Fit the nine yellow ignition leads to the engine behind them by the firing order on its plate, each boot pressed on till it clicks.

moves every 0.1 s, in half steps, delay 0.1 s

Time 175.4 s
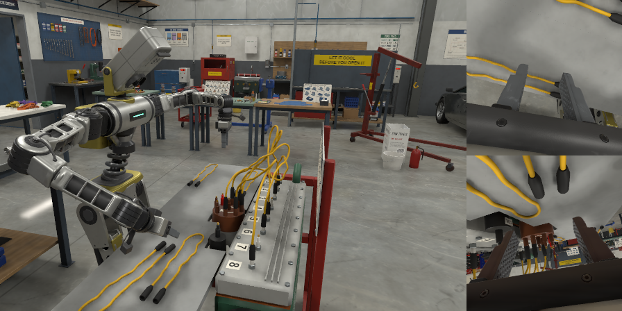C516 R451631485531564570409500540069e372560454 L492604647500600500484500401041e443551701

hold
hold
R504524507500502500479
R508548514500502500463e527506499
R509558516500502500500
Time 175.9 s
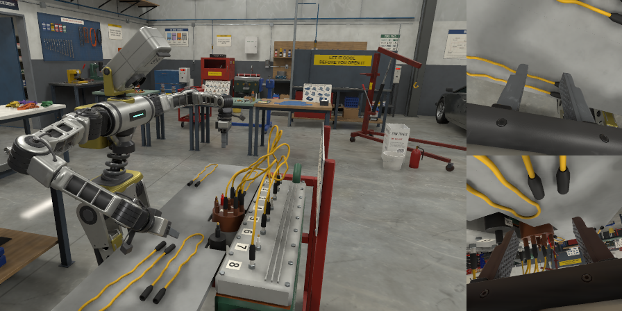C516 R451635486531564570409500541039e375561454 L492604647500600500484500401041e443551701

R508554512
R502550508500502500500
R501538504
R500520500
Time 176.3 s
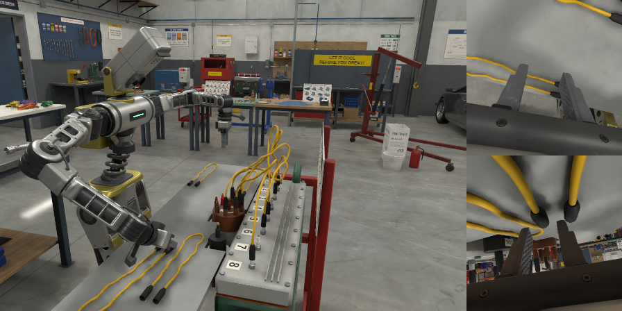C516 R453646488532564569409500542032e380564455 L492604647500600500484500401041e443551701

hold
hold
R500500500500500500468
hold
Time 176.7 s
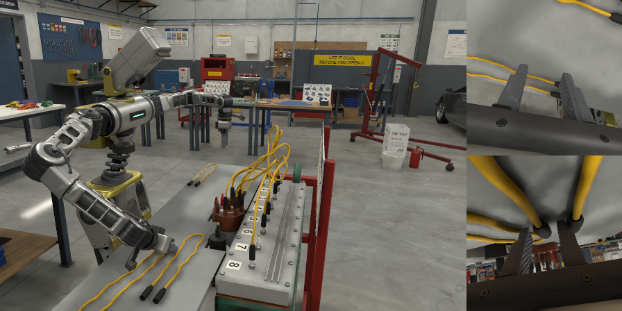C516 R453647488532564569409500542016e381565455 L492604647500600500484500401041e443551701

hold
hold
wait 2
R502474499
R502444501
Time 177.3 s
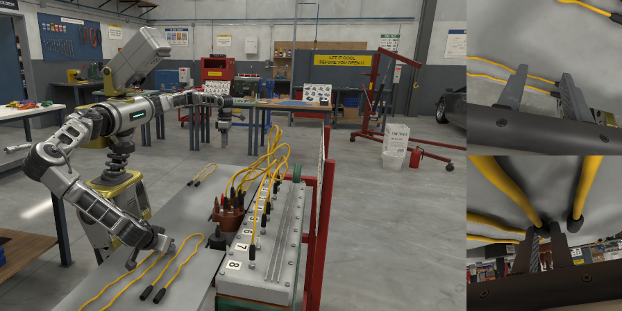C516 R453646488532564569409500542016e380564455 L492604647500600500484500401041e443551701

R511422511498494501500
R523414523496488501500
R537414535495480504500
R545420543493476504500
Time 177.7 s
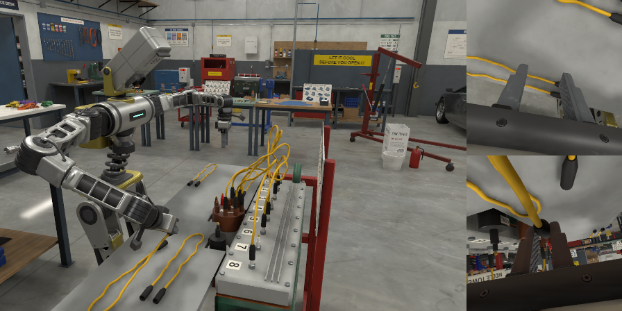C516 R457628493526567570406500535016e379559454 L492604647500600500484500401041e443551701

R551424550490474503500e565476503
R549426551490472503500
R545428550488470501500
R543434548484470502500
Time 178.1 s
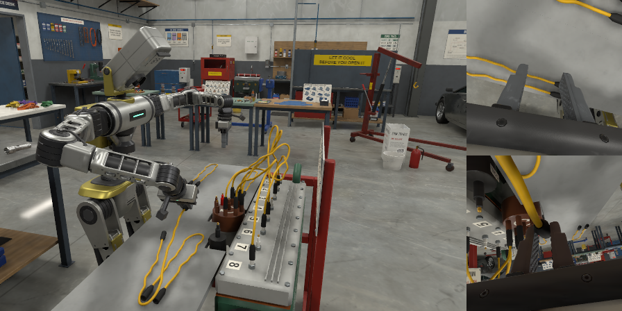C516 R468612503510572568401500514016e393554456 L492604647500600500484500401041e443550701

R535444544482468501500
R528456542481468499500
R518468536479470500500
R511480530479472498500e549468526
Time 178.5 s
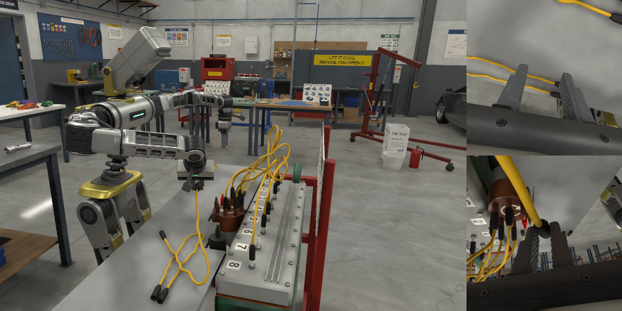C516 R474602512495582557400500491016e408548461 L492604647500600500484500401041e443551701

R503490526478472496500
R498498521476472494500
R495504520476472494500
R493508519475472492500
